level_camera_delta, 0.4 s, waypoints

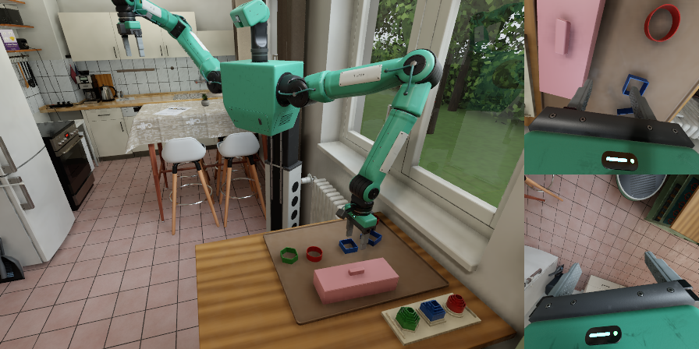R -555 48 1289, 0 100 0, 75 0 -66, 110. L 314 641 745, 0 100 0, -34 0 94, 64. Base. Camera 757, -1 45 89, 100 2 0

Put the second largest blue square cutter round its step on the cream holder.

R500500500500500500500 L506544573501513501500 B500500500
